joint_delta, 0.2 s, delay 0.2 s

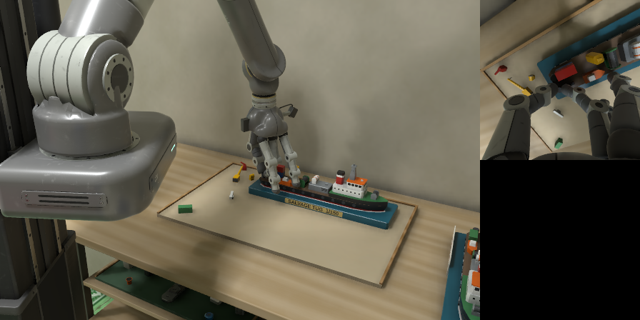R joints -72 44 -14 108 13 31 91, 326 469 71, 4 6 -100, 57 -82 -2, 4, tips 0 -16 175, 30 95 176, 0 12 177, -30 94 176. Torso joints 869. Base. Camera 332 -660 567, -6 92 -39, 100 7 1

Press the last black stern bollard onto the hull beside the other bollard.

R499501499498499502500496t500509497i500500500m500485494r500500500 B500500500
